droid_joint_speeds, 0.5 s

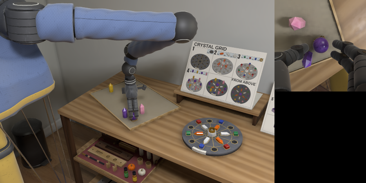R joints 82 40 -119 115 -62 -19 -66, 575 -204 64, -1 -1 -100, -67 -74 1, 56, tips 0 -40 177, 15 38 178, -15 38 178. Torso joints 901. Base. Camera -412 -1238 981, 62 62 -48, 68 -73 -7

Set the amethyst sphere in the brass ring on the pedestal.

[-0.05, -0.01, -0.01, -0.05, 0.04, -0.03, -0.04, 0.63, 0.000, 0.000, 0.000, 0.000, 0.000, 0.000, 0.000, 0.000, 0.000, 0.000, 0.000, 0.000, 0.000]
